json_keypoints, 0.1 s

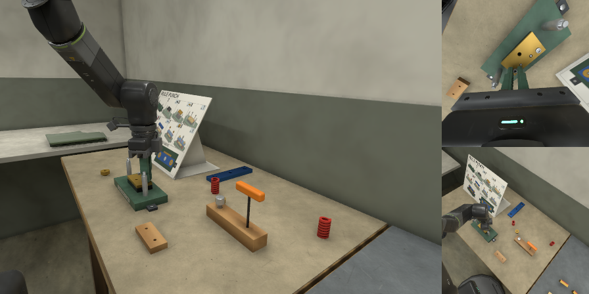R 405 360 59, 0 0 -100, 45 90 0, 9. Base. Camera 330 -331 342, 38 88 -28, 92 -39 2
{"arm": {"points": [404.3, 360.2, 179.0, 398.3, 347.6, 59.0, 411.1, 373.2, 59.0]}, "base": [0.0, 0.0, 0.000]}

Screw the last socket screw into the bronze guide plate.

{"arm": {"points": [404.0, 360.9, 179.2, 396.1, 355.2, 59.2, 412.8, 366.3, 59.2]}, "base": [0.0, -0.1, 0.000]}
